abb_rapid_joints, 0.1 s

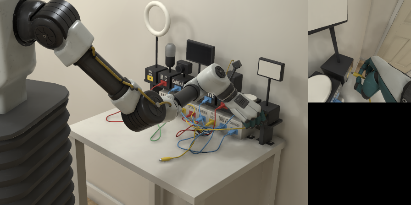R joints 17 36 69 -10 -76 118, 451 -639 91, 42 -19 -89, -41 -91 0, 1, tips 19 34 106, 19 55 108, 7 45 63, -10 43 55, -22 42 51. Torso joints 422. Base. Camera -1012 -816 809, 86 31 -41, 34 -94 1
MoveAbsJ [16.7,35.6,69.2,-9.8,-76.1,117.7], vmax, fine, tool0;
g_MoveTo 0.8;
Set_thumb [18.5,34.0,106.3];
Set_index [18.7,54.7,108.1];
Set_middle [6.6,44.8,62.9];
Set_ring [-10.1,43.1,55.5];
Set_little [-21.9,41.8,50.6];
Set_torso [422.1];
Set_base [0.0,0.0,0.0];

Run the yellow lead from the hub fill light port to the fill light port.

MoveAbsJ [18.0,35.2,67.5,-10.4,-75.4,117.2], vmax, fine, tool0;
g_MoveTo 0.0;
Set_thumb [18.1,38.1,103.3];
Set_index [20.0,47.2,103.9];
Set_middle [6.6,44.6,63.6];
Set_ring [-10.4,42.5,55.6];
Set_little [-21.4,41.8,50.6];
Set_base [0.0,-0.1,0.0];
